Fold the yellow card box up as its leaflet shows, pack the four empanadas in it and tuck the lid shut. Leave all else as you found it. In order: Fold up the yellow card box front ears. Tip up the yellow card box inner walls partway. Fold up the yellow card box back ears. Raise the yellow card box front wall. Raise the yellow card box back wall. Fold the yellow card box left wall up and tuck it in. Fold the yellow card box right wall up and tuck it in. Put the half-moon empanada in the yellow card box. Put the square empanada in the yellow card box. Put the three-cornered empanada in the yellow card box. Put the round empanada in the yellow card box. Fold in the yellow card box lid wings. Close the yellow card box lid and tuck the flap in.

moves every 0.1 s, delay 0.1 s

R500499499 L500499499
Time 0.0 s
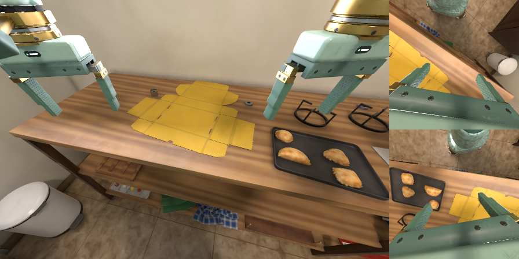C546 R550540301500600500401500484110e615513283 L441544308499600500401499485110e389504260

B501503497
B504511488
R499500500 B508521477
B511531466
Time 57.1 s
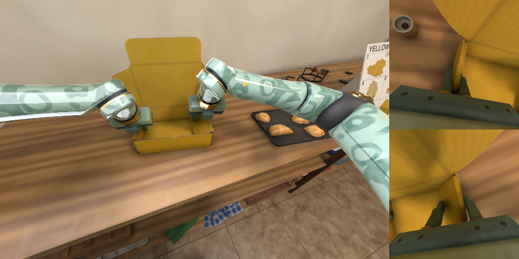C545 R506583347493590542599501514038e581541309 L450588339492588547599500516010e395525276

R509505502501500495490e501491500
R508503501503500501488e511500497
R507502501506500506482e518504495
R507502502504501507500
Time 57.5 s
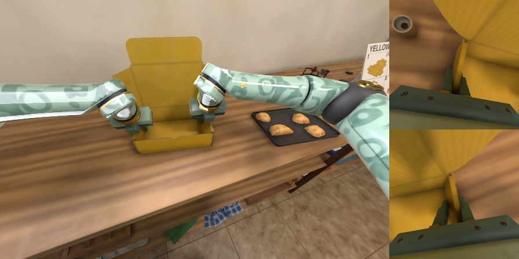C545 R508584347491588546599502515021e584540308 L451588339493588547599500515010e395525276

R506504502501501505490
R504504502500501504491
R503504502499501503492
R502504502500500496492
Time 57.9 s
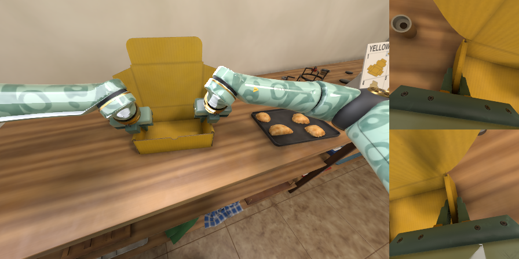C545 R509584347484587547598510514014e589542306 L451588339493588547599500515010e395525276

R501504502501500490493
R501504502501501491493
R502504502500500496493
hold
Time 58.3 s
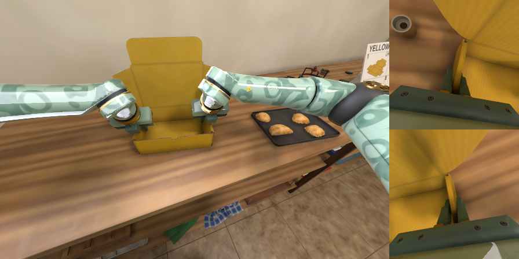C545 R509584347492587548599502514013e585540308 L451588339493588547599500515010e395525276

R502504501500500498494
R501504501500500498494
R501504501500500498494
R500504501500500499495
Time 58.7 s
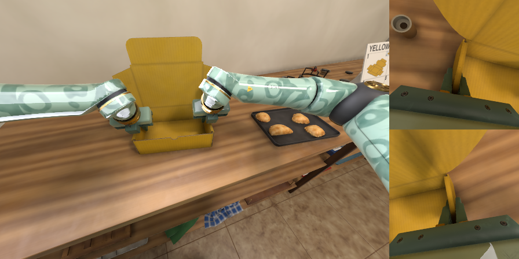C545 R509584347493587548599500514009e585539308 L450588339493588547599500515010e395525276

R500504501500500499495
hold
R499504501500500500509
R499509501
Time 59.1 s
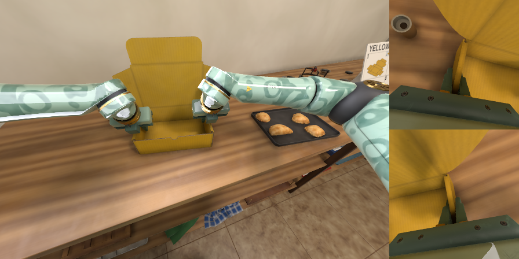C545 R509584347493587548599500514010e585539308 L450588339493588547599500515010e395525276

R499512501501500500500e501502500
R499513500501500500500e501500500
R499512500e500501500
R500512500e500503500
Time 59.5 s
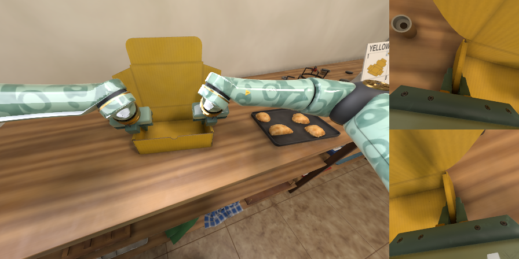C545 R509587347493587548599500514010e585539308 L450588339493588547599500515010e395525276

R500511501
hold
R499510502
hold
R500510502504500499536
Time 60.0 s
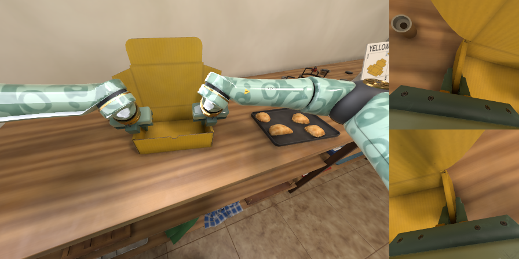C545 R509587347493588547599500514010e584538308 L450588339493588547599500515010e394525276

R502510502504500494500
R505509502505500488500e484487504
R506508503506500485500e479480504
R506508503506500485500e478479503
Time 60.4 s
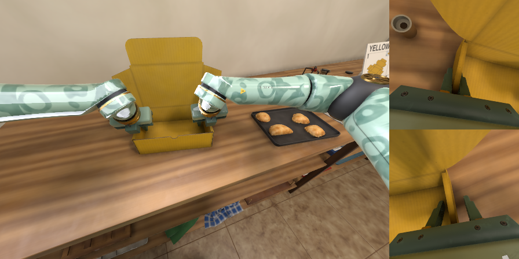C545 R511588347504588548598488515046e579532309 L450588339493588547599500515010e395525276

R503508503506500490500e485488502
Re492497501
R500509502
hold
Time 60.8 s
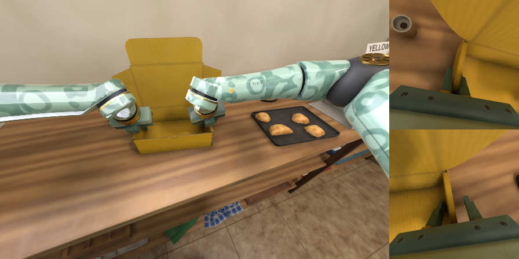C545 R512588348513586549596477516046e576528309 L450588340493588547599500515010e395525276

hold
R496505502503501506500 L499505502503500501534
R493501501503501513500 L499502502
R493495501503501516500 L499496502502501501500
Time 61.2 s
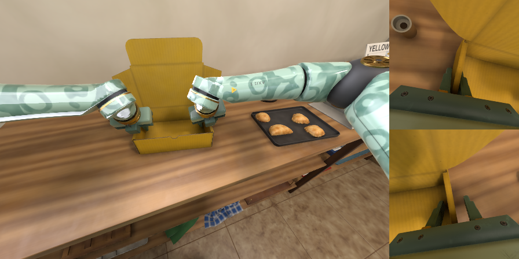C545 R511587347505587548598486515046e579530308 L451588339493588548599500515044e395525275

R493487501502501515500 L499488502
R495472501501500509500 L500472501
R498460499501500503500 L500459499e501476493
R499455499501500501500 L500456499e501475492
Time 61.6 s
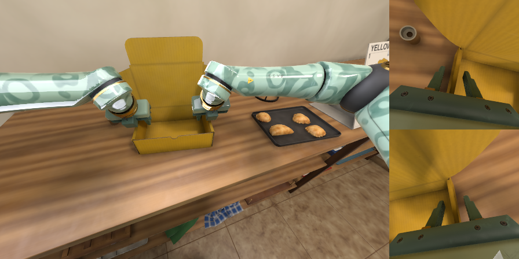C546 R509576347493587549599499514046e584528306 L450576339493587549599500514044e395518273

R500459500 L500459500e503479494
R500476500 L501475500e502487496
R500492499
L500500500
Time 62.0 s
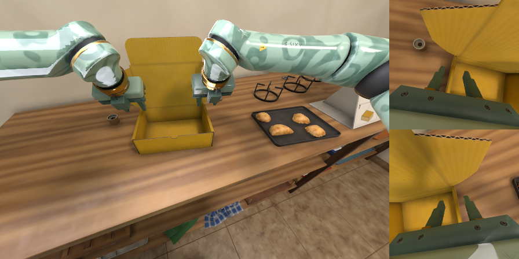C545 R509565347493587549599500514046e584521305 L451565340493587549599500514044e395512271

hold
R500500500
L500500499
L499500498
hold
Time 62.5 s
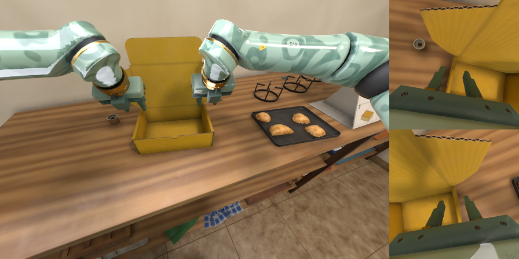C546 R509565347493587549599500514046e584521305 L450565339493587549599500514044e395512271

hold
L500500499
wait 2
R523498497496484499506 L490496477497502500505
R547496494492468498513 L481492455493503500511
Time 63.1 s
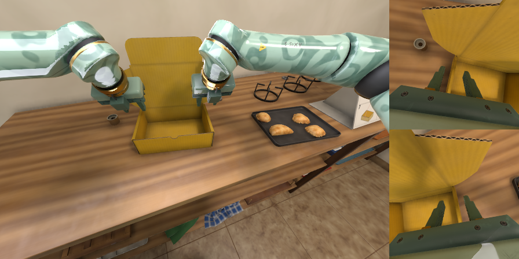C546 R513565347490588546597499524051e590522303 L448564335493588548599500513049e393511268

R557494490492463497500 L479490446491504500500
R557496491492462496507 L477491446490504500505
R556498492493462495500 L476491447489504500500
R557499492493462494507 L477491447489504500505
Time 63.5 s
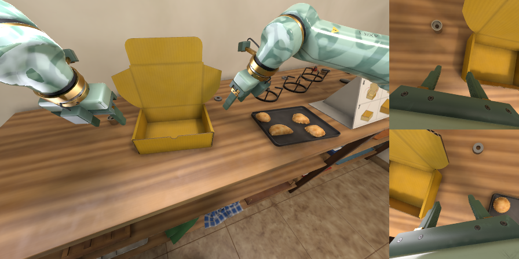C546 R538563344474593525569499573066e612526290 L439560312496593536600501507060e380510253

R559502491494463492500 L477491447490504501500
R560506492495463491507 L476491447490504501505e483500461
R558508493497463491500 L478491449489504501500e483505463
R557511493498464492505 L481491454490504501500e486512471
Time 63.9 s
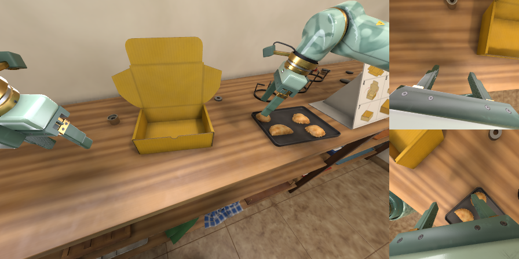C545 R564565341478597505518499598080e620526282 L429556290498597523600502500070e371513236

R549519494498470492500 L488495472e492510484
R538524496499477493500
R522516498500487496500
hold
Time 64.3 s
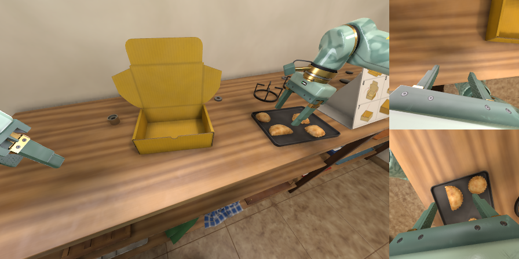C546 R580573339485599498483500599085e624527277 L426555283497598518600503498070e369515232

L500500499499500500500
R500499499
hold
hold
L499499500
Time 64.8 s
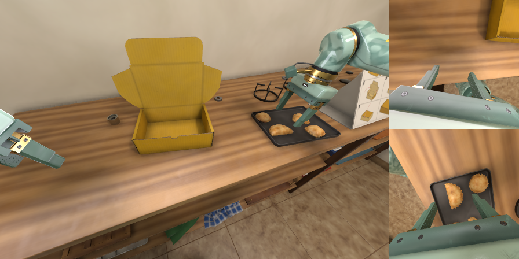C546 R580573339486599498483500599085e624527277 L426555283497598517600503498070e369515232

R501499499
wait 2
L500499499
hold
R500508499500500500496
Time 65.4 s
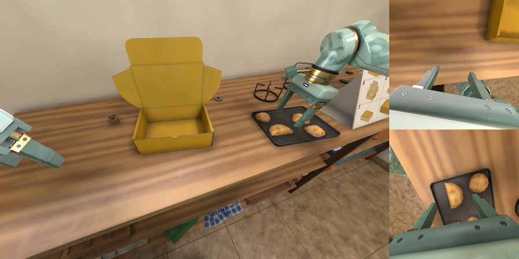C546 R581573339486599498483500599085e624527277 L425555283497598517600503498070e369515232

R500524500
R501531500500500500496
R501527500
R500520499500500500496
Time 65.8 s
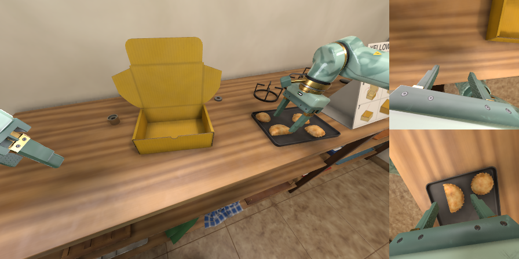C546 R581583339486599498483500599077e625531277 L425555283497598517600503498070e369515232

R499515499
R500510500500500500496
R500504500
R500500499
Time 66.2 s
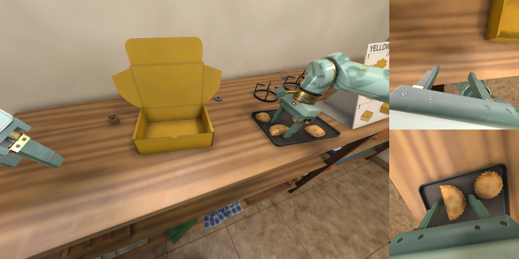C546 R581589339486599497483500599069e625533278 L425555283497598517600503498070e369515232

hold
hold
R500500500500500500496
hold
